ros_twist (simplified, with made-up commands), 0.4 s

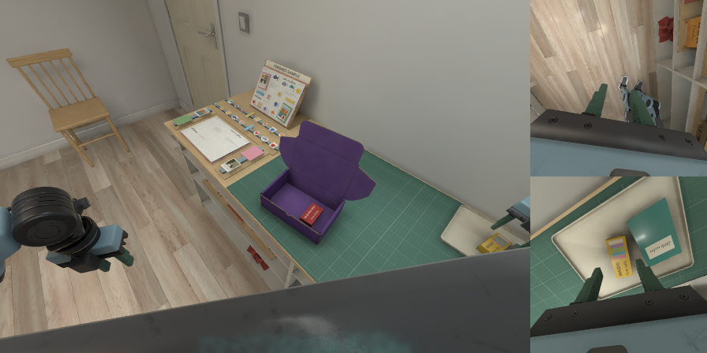R 268 -740 78, 3 -4 -100, -95 -30 -2, 59. L 334 298 137, 1 -1 -100, 8 -100 1, 40. Base. Camera 106 -13 631, 66 -10 -74, -16 -99 0

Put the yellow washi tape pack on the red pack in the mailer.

right_twist: {linear: {x: -0.001, y: -0.003, z: -0.021}, angular: {x: -0.01, y: 0.00, z: 0.00}}
right_gripper: {position: 0.059}
left_twist: {linear: {x: 0.000, y: 0.000, z: 0.000}, angular: {x: 0.00, y: 0.00, z: 0.00}}
left_gripper: {position: 0.040}
cmd_vel: {linear: {x: 0.000, y: 0.000}, angular: {z: 0.000}}
